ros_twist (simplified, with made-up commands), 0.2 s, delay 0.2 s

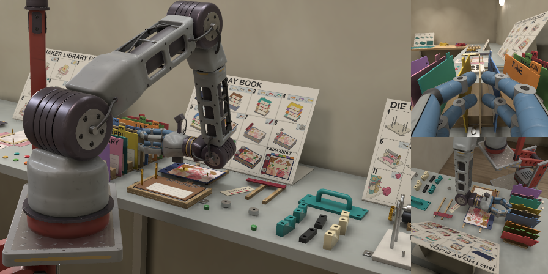R 480 536 97, -76 65 -5, 65 76 -1, 6, tips 18 -11 147, 18 11 147, -18 11 146, -18 -12 146. Base. Camera 326 -1056 557, 20 94 -27, 98 -19 6

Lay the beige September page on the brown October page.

twist: {linear: {x: 0.000, y: 0.000, z: 0.000}, angular: {x: 0.00, y: 0.00, z: 0.00}}
gripper: {position: 0.000}
thumb: {thumb_x: 0.000, thumb_y: 0.005, thumb_z: 0.000}
index: {index_x: 0.000, index_y: -0.015, index_z: 0.000}
middle: {middle_x: 0.000, middle_y: -0.015, middle_z: 0.000}
ring: {ring_x: 0.000, ring_y: 0.010, ring_z: 0.000}
cmd_vel: {linear: {x: 0.000, y: 0.000}, angular: {z: 0.00}}
